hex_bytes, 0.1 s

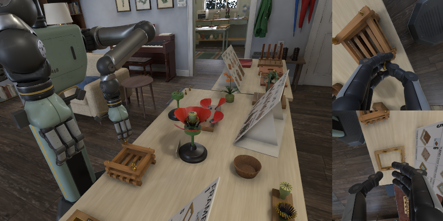R -268 286 358, 0 100 0, 86 0 -52, 20, tips 0 -20 145, 23 18 147, 0 18 146, -23 18 147. L -224 494 696, 11 98 -17, -51 21 83, 0, tips 0 1 142, 23 3 143, 0 -7 147, -23 4 143. Base. Camera 607, -3 48 88, 100 7 0

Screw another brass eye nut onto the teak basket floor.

800800800800800800D70800800800800800800800800800800800800800800800800800800FFF800800800800800800800800800800800800800800800
